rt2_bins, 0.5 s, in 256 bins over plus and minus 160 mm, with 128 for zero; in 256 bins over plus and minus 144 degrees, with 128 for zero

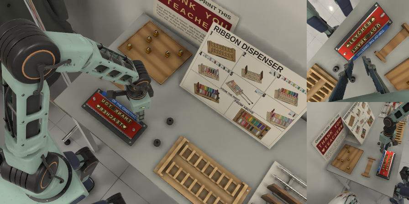R 391 43 81, 0 1 -100, 26 97 1, 36. Camera 171 -299 1129, 25 30 -92, 81 -59 3

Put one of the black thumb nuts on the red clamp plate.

0 180 83 124 128 128 178 188
